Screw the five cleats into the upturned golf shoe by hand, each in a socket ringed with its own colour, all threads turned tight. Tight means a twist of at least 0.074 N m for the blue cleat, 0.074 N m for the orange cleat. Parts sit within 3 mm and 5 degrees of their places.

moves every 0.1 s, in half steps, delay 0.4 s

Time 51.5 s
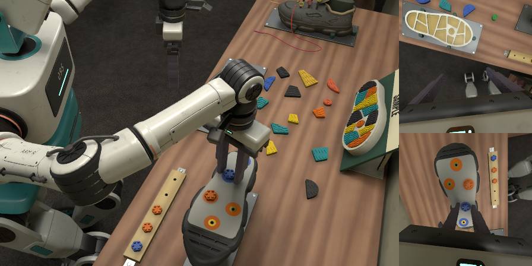C547 R516675380500600500417500555035e453624342 L482677473500600500501500400128e448622539

R500500500500384500500e503504501
R500500500500384500500
R500500500500384500500
R500500500500384500500
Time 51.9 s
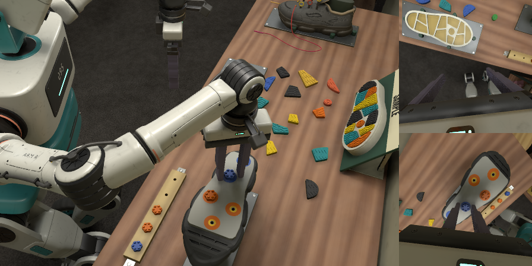C547 R516675380500600500405500470035e454627342 L482677473500600500501500400128e448622539

R500500500500384500500
R500500500500392500481
R500500500500432500500
R500500500500476500500e498494501
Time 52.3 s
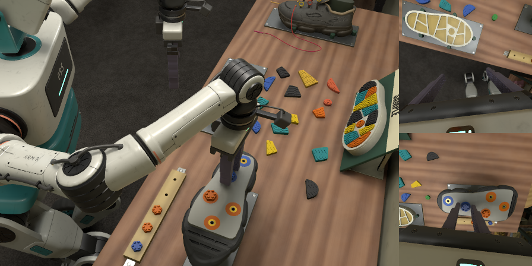C547 R516675380500600500463500407035e455628342 L482677473500600500501500400128e448622539

hold
hold
hold
hold
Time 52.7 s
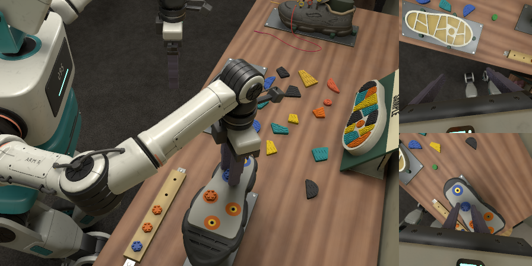C547 R516675380500600500535500406035e456630342 L482677473500600500501500400128e448622539

hold
R500498500500550500500
R500498500500600500500
R500498500500614500500
R500498500500616500500
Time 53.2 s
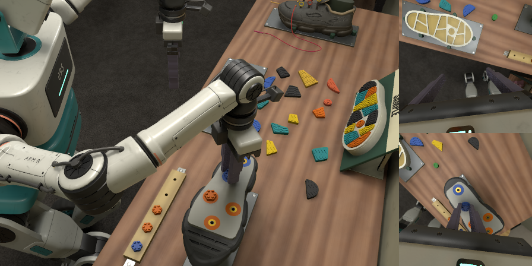C547 R516675380500600500536500407024e455629342 L482677473500600500501500400128e448622539

R500498500500616500500
R500498500500616500500e496486500
R500498500500616500500
R500498500500616500500
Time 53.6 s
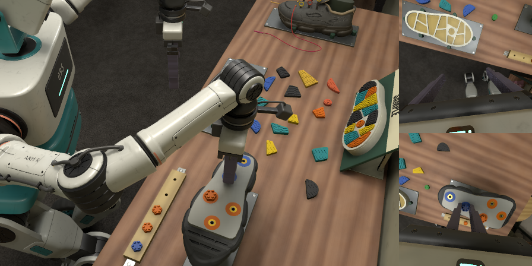C547 R516675380500600500468500405024e455628342 L482677473500600500501500400128e448622539

R500498500500616500500
R500498500500616500500
R500498500500618500500e495486503
R500500500500618500500
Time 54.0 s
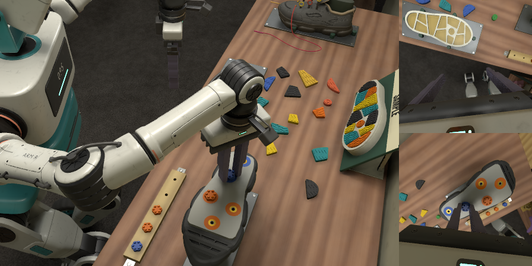C547 R516675380500600500406500465024e454626342 L482677473500600500501500400128e448622539

R500500500498616501500
R500500500500616500500
R500500500500616500500
R500500500500616500500e496486505
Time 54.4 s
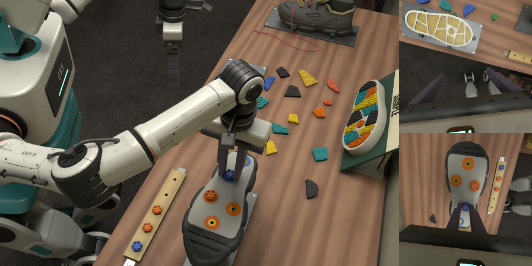C547 R516675380500600500414500552024e453624342 L482677473500600500501500400128e448622539

R500500500500616500500
R500500500500616500500
R500500500498616501500
R500500500500618500500
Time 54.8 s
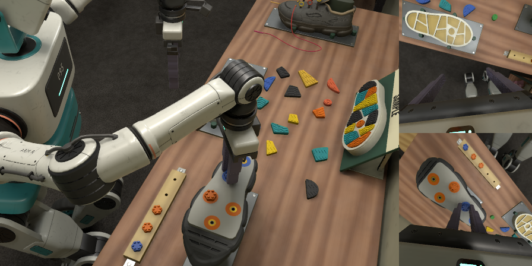C547 R516675380500600500486500599024e453623343 L482677473500600500501500400128e448622539

R500500500500618500500e494482506
R500500500500616500500
R500500500500616500500
R500500500500616500500
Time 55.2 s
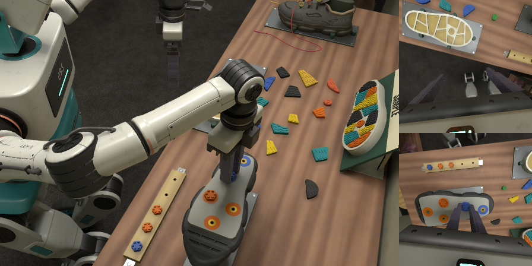C547 R516675380500600500559500580024e452620344 L482677473500600500501500400128e448622539

R500500500500614500500
R500500500500604500511
R500500500500566500500
R500500500500526500500
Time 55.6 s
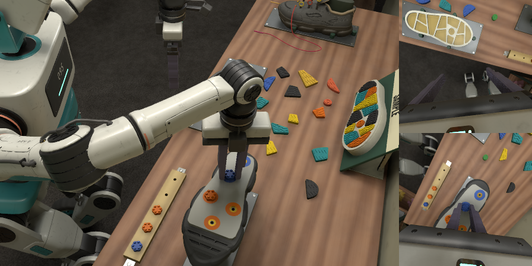C547 R516675380500600500600500504024e450617344 L482677473500600500501500400128e448622539

R500500500500504500500
R500500500500488500500
R500500500500448500500
R500500500500410500500e503506498
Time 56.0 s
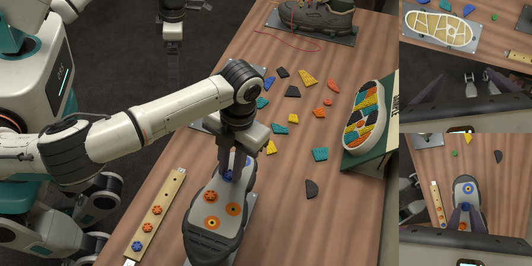C547 R516675380500600500577500436024e450615346 L482677473500600500501500400128e448622539

R500500500500390500500
R500500500500384500500
R500500500500384500500
R502500499500384500500
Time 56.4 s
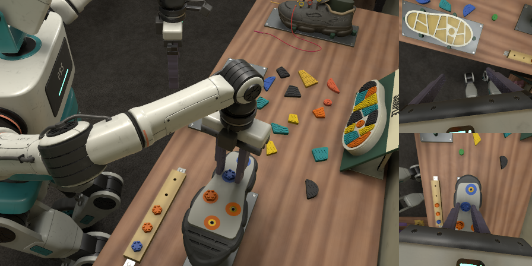C547 R516675380500600500586500450035e450615345 L482677473500600500501500400128e448622539

R500500500500384500500
R500500500500384500500
R500500500500384500500e502508496
R500500500500384500500
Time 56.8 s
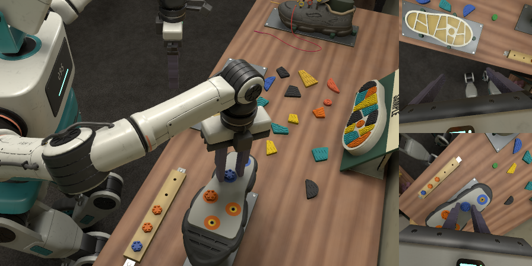C547 R516675380500600500595500533035e451618344 L482677473500600500501500400128e448622539

R500500500500382500500
R500500500500382500500
R500500500500384500500
R500500500501384502500
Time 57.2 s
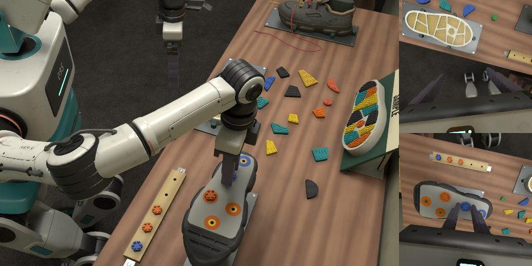C547 R516675380500600500524500597035e452621343 L482677473500600500501500400128e448622539

R500502500501384502500e499506498
R500500500500384500500
R500498500500382500500
R500500500500382500500
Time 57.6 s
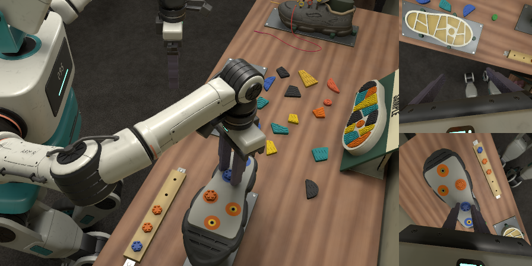C547 R516675380500600500448500586035e453623342 L482677473500600500501500400128e448622539

R500502500502384499500
R500500500500384500500
R500500500500384500500
R500500500500384500500e503504501
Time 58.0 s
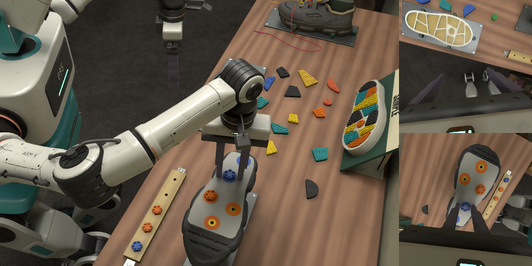C547 R516675380500600500401500513035e454625342 L482677473500600500501500400128e448622539

R500500500500384500500
R500500500500384500500
R500500500500382500500
R500500500500390500481
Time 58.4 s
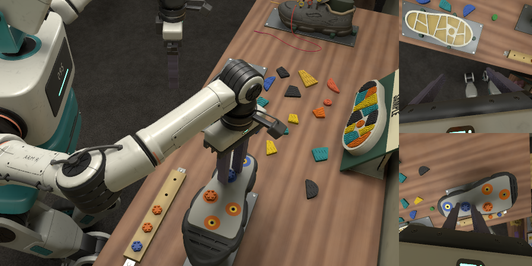C547 R516675380500600500427500431035e455628342 L482677473500600500501500400128e448622539

R500500500498434501500
R500500500498478501500
hold
hold
